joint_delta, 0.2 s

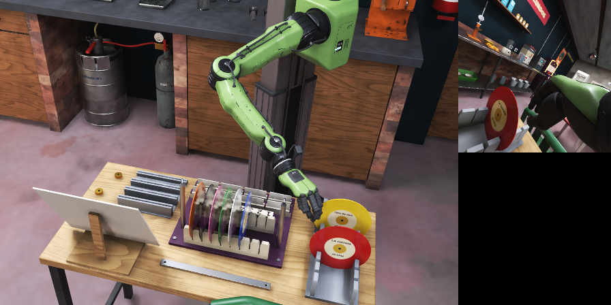R joints -24 82 91 -8 90, 522 -537 988, 48 -1 -88, 86 -20 47, 12, tips 15 33 125, 24 60 125, 6 61 125, -10 40 66. Torso joints 741. Base. Camera 1116 -1383 1956, -60 53 -60, 64 77 4

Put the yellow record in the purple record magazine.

R571394617267431499t500501499r500500500 T502 B500500500
